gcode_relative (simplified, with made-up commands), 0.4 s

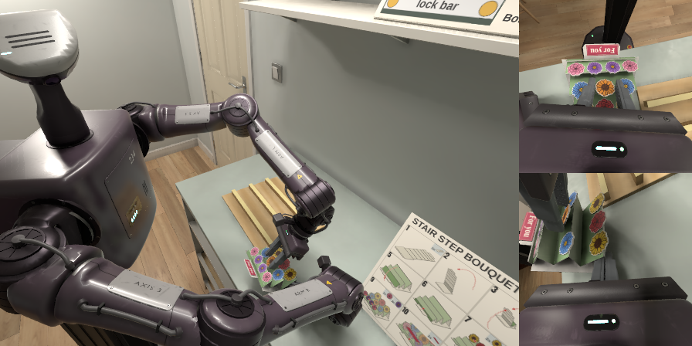R 497 -19 39, -44 66 -62, 90 32 -30, 0. L 440 24 108, -58 -9 -81, -19 98 3, 34. Base. Camera 416 -489 787, 0 81 -59, 100 -3 -4

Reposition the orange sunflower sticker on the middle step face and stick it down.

T1 G91 G1 X0.0 Y0.0 Z0.0 A0.0 B0.0 C0.0 S0.3
T2 G91 G1 X0.6 Y0.1 Z-1.5 A0.0 B0.1 C0.0 S41.8
